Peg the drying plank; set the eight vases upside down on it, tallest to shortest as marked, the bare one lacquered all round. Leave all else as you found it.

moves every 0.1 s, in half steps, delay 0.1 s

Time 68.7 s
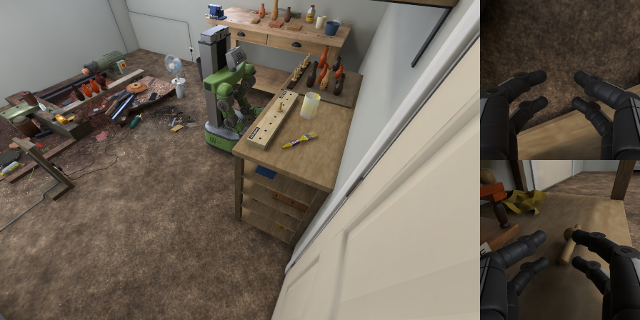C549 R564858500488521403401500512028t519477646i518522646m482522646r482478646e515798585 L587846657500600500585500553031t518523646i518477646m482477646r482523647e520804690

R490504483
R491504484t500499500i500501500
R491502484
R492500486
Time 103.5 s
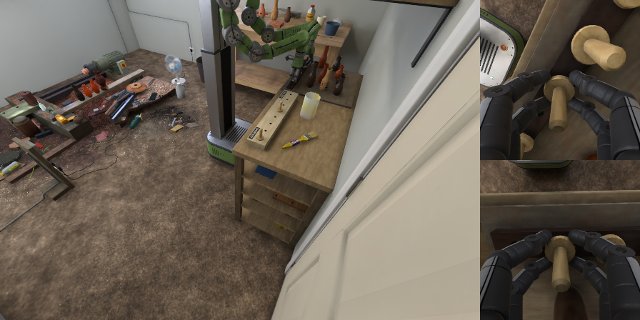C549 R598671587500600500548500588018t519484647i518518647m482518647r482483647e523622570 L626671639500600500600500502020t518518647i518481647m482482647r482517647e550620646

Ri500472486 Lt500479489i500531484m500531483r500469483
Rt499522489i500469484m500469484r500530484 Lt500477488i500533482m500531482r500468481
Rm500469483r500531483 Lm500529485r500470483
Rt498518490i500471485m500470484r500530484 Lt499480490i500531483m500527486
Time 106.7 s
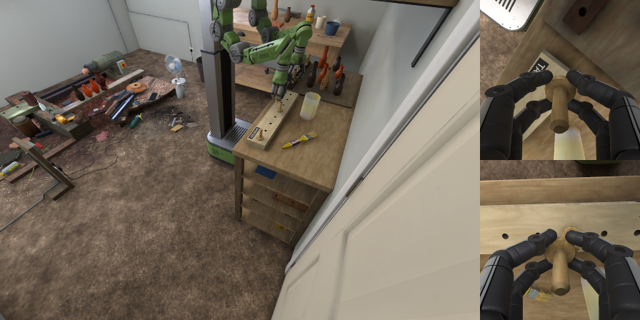C549 R551651489501600500548499588008t520490645i518514645m482515645r482484645e501613543 L584652546500600500599500514014t520514645i518484645m482487645r482513645e551613612

R459514406 L459512411498496501500t497480490i502531483m502526486r502471484
R459514406 L459512411497496499500i502531482m502526486r502471484
R458516409 L461516414i502531482m502526486r502471484
R461520414t498515493i500477489m500475488r500526488 L462520420497498499500i502531482m502527486r502471484
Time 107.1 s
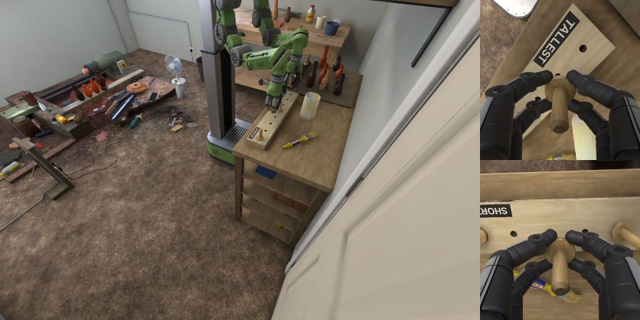C549 R542654468501600500548499588008t521490645i518514645m482515645r482484645e503613531 L575654526500600500599500517014t519514645i518484645m482487645r482513645e550610597

R468526431 L470526434496496500500i502531483m502527486r502471484
R475528447 L478530453i502531483m503527486r502471484
R486528471497502499500 L489528476i502531483m503526486r503471484
R497522490t498513493i500479490m500477489r500524489 L498522492i503531483m503526486r503471484
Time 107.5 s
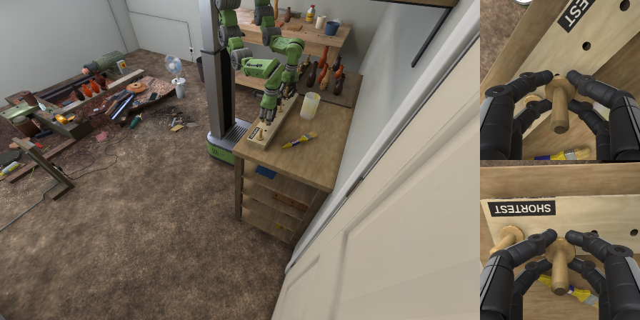C549 R535660451501600500548499588008t521490645i518514645m482515645r482484646e503613521 L568660511500600500598500519014t519514645i518484645m482487645r482513645e548605586

R498512501r500523489 L501514502i503531483m503526486r503471484
R500502504t498512494i500480491m500478490e498462505 Li503531483m503526486r503471484e503482496
Re498446505 Li503531482m503526486r503471484e503480496
Rt498513493i500479490m500477489r500524489 Li503531482m503526486r503471484e502482495
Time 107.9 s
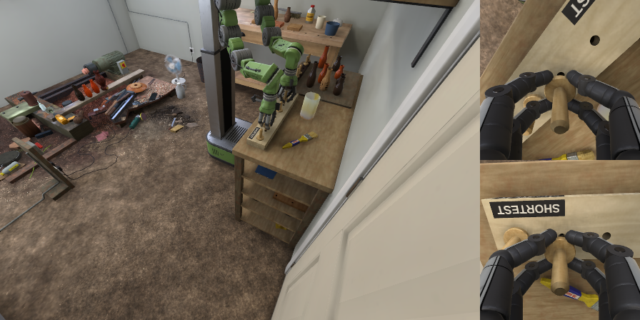C549 R534664450501600499549500587009t521489645i518514645m482515645r482484646e502611521 L567664509500600499598500519014t519514645i518484645m482487645r482513645e548605585

L499498503i503531482m503526486r503471484
Li503531483m503526487r503471485e502484495
Rt498514493i500477489m500476488r500525488 Li503531483m503526487r503471485
Rt498515492i500476488m500474487r500526487 L500498504500498500500i503531482m503526486r503471484
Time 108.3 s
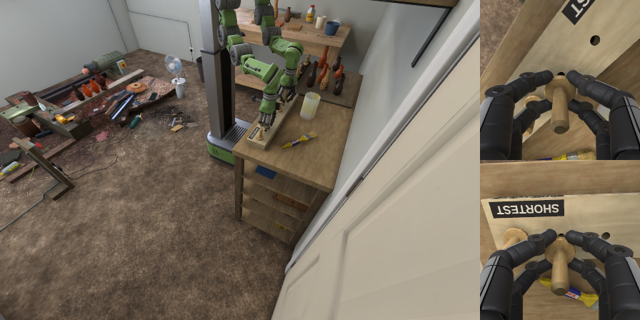C549 R534664450502600499549500587009t520489645i518514645m482515645r482484646e502607521 L567664509500600499598500518014t519514645i518484645m482487645r482513645e548604585

Rr500527487 Li503531483m503526486r503471484
Li503531483m503526486r503471484
Li503531483m503526486r503471484
Rt498515492 Li503531482m503526486r503471484
Li503531482m503526486r503471484
R498498505 L500498504i503531482m503526486r503471484
Li503531482m503526486r503471484
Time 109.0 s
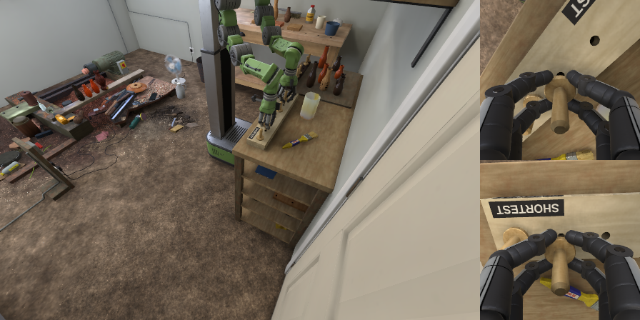C549 R534664450502600499549500587008t520490645i518514645m482515645r482484646e502607521 L567664509500600499598500519014t519514645i518484645m482487645r482513645e548604585

Li503531482m503526486r503471484
Li503531483m503526486r503471484
Li503531483m503526486r503471484
R499500503 L499500503i503531482m503526486r503471484
R500504504 L499504503i503531482m503526486r503471484
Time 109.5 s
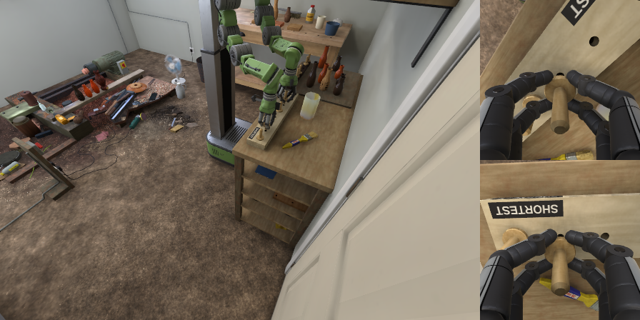C549 R534664450502600499549500587008t520490645i518514645m482515645r482484646e502607521 L567664509500600499598500519014t519514645i518484645m482487645r482513645e548604585

R500508504 L499508503i503531482m504526486r503471484
R498510505 L500510504i503531482m504526486r503471484
R499508503499500498500 L498510505i503531482m504526486r504471484
R499508503 L497510504i503531483m504526487r504471484
